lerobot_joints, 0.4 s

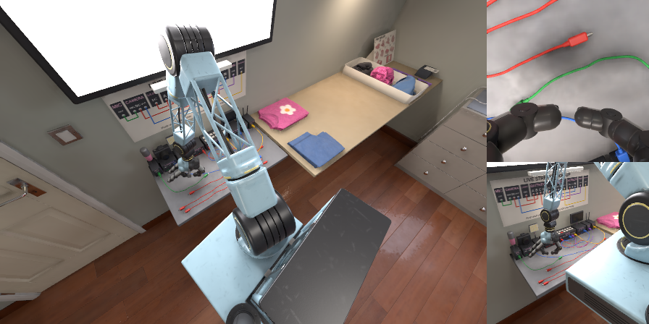R joints 17 49 12 121 -22 9 -41, 602 -37 77, 6 9 -99, 60 80 11, 13, tips 0 -19 158, 30 125 157, 0 17 160, -30 125 157. Torso joints 633. Base. Camera -9 150 994, 41 -42 -81, -72 -69 0
{"j1.pos": 17.2, "j2.pos": 48.6, "j3.pos": 12.0, "j4.pos": 121.1, "j5.pos": -21.5, "j6.pos": 9.2, "j7.pos": -41.3, "grip.pos": 9, "thumb_x.pos": 0.0, "thumb_y.pos": -19.1, "thumb_z.pos": 157.8, "index_x.pos": 30.3, "index_y.pos": 124.7, "index_z.pos": 156.9, "middle_x.pos": 0.0, "middle_y.pos": 17.2, "middle_z.pos": 160.1, "ring_x.pos": -30.3, "ring_y.pos": 124.6, "ring_z.pos": 156.9, "t1.pos": 632.7, "forward.pos": 0.0, "left.pos": 0.0, "turn_left.pos": 0.0}

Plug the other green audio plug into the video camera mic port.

{"j1.pos": 12.0, "j2.pos": 46.9, "j3.pos": 4.9, "j4.pos": 121.4, "j5.pos": -9.6, "j6.pos": 9.8, "j7.pos": -25.6, "grip.pos": 9, "thumb_x.pos": 0.0, "thumb_y.pos": -19.3, "thumb_z.pos": 157.7, "index_x.pos": 30.3, "index_y.pos": 124.4, "index_z.pos": 157.1, "middle_x.pos": 0.0, "middle_y.pos": 17.5, "middle_z.pos": 160.1, "ring_x.pos": -30.3, "ring_y.pos": 124.0, "ring_z.pos": 156.8, "t1.pos": 632.6, "forward.pos": -0.1, "left.pos": 0.0, "turn_left.pos": 0.0}
